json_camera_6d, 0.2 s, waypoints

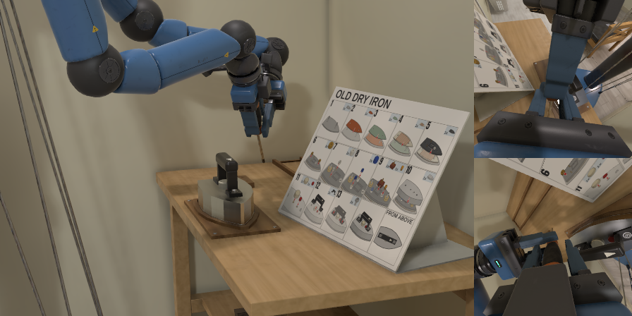R 39 -83 1713, 17 67 72, -21 74 -64, 48. L 43 -63 1736, -18 82 -54, -96 -3 28, 26. Base. Camera 1296, -3 -98 -22
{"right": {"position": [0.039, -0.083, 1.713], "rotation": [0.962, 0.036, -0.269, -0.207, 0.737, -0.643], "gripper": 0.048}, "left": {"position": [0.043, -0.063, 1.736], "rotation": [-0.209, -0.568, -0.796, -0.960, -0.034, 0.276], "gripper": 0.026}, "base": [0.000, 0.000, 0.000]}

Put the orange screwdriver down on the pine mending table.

{"right": {"position": [0.038, -0.085, 1.711], "rotation": [0.963, 0.036, -0.268, -0.207, 0.737, -0.643], "gripper": 0.048}, "left": {"position": [0.043, -0.063, 1.736], "rotation": [-0.211, -0.567, -0.796, -0.960, -0.032, 0.277], "gripper": 0.000}, "base": [0.000, 0.000, 0.000]}
